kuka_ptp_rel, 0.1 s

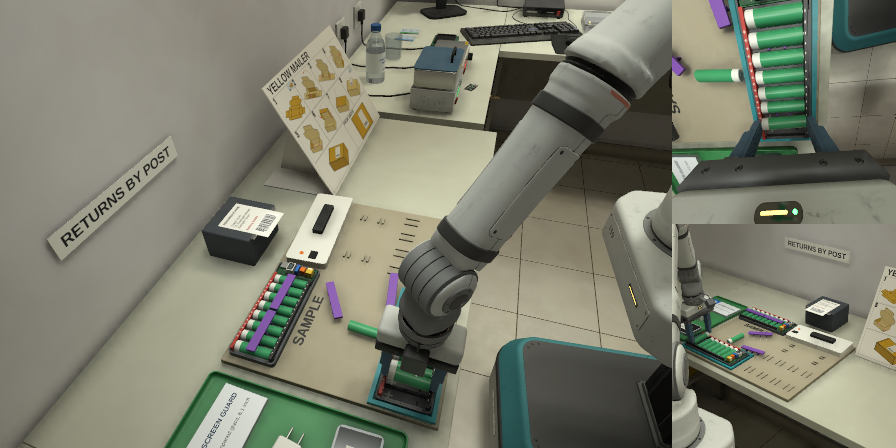R joints -36 41 103 -5 33 137, 512 317 803, 7 -1 -100, -99 11 -7, 64. Torso joints 456. Base. Camera 515 664 1408, 20 -72 -66, -97 -23 -5

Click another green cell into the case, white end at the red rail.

PTP_REL {A1 0.49, A2 0.73, A3 -1.15, A4 1.79, A5 1.58, A6 -1.97}
GRIP(54.8)
